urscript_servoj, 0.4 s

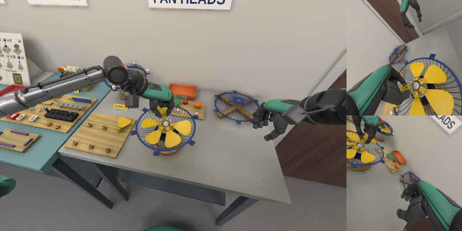R joints 68 72 -64 131 64 -65 36, 427 -174 172, 0 0 -100, 90 43 0, 30, tips 15 24 125, 21 69 126, 4 70 126, -12 70 122, -27 72 109. L joints 65 63 -64 118 80 -56 -8, 456 139 145, 7 0 -100, -54 84 -4, 2, tips 15 -34 124, 16 -57 125, 7 -45 63, -10 -42 56, -22 -42 51. Torso joints 305. Base. Head 13 42. Camera 110 19 512, 68 17 -72, 22 -97 -1
servoj([1.1855, 1.2591, -1.1247, 2.2940, 1.1196, -1.1307, 0.6239]) # right
rq_move(175) # right
set_thumb([0.015, 0.024, 0.125]) # right
set_index([0.021, 0.069, 0.126]) # right
set_middle([0.004, 0.070, 0.126]) # right
set_ring([-0.012, 0.070, 0.122]) # right
set_little([-0.027, 0.072, 0.109]) # right
servoj([1.1259, 1.1075, -1.1170, 2.0543, 1.4050, -0.9782, -0.1418]) # left
rq_move(250) # left
set_thumb([0.015, -0.034, 0.124]) # left
set_index([0.016, -0.057, 0.125]) # left
set_middle([0.007, -0.045, 0.063]) # left
set_ring([-0.010, -0.042, 0.056]) # left
set_little([-0.022, -0.042, 0.051]) # left
set_torso([0.305])
set_base([0.000, 0.000, 0.0000])
set_head([0.2264, 0.7343])

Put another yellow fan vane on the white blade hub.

servoj([1.1854, 1.2589, -1.1248, 2.2928, 1.1200, -1.1302, 0.6230]) # right
set_middle([0.004, 0.070, 0.125]) # right
set_ring([-0.012, 0.070, 0.121]) # right
servoj([1.0913, 1.1284, -1.1221, 2.0665, 1.3761, -0.9156, -0.1466]) # left
rq_move(255) # left
set_thumb([0.017, -0.051, 0.118]) # left
set_index([0.019, -0.040, 0.118]) # left
set_base([0.000, 0.000, 0.0001])
